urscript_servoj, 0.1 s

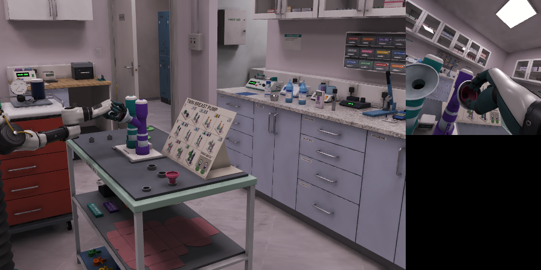R joints -4 32 93 -64 -39 109, 513 -473 226, 74 -39 -55, 34 -49 80, 25, tips 15 27 124, 24 67 125, 7 67 125, -10 40 66, -21 39 60. Torso joints 428. Base. Camera -872 -1688 613, 84 48 -26, 49 -87 0
servoj([-0.0696, 0.5573, 1.6305, -1.1191, -0.6798, 1.8952])
rq_move(190)
set_thumb([0.015, 0.027, 0.124])
set_index([0.024, 0.067, 0.125])
set_middle([0.007, 0.067, 0.125])
set_ring([-0.010, 0.040, 0.066])
set_little([-0.021, 0.039, 0.060])
set_torso([0.428])
set_base([0.000, 0.000, 0.0000])

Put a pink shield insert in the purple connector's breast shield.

servoj([-0.0911, 0.5632, 1.6697, -1.0982, -0.7004, 1.8738])
rq_move(187)
set_index([0.023, 0.066, 0.125])
set_ring([-0.010, 0.040, 0.067])
set_base([0.000, 0.000, -0.0002])
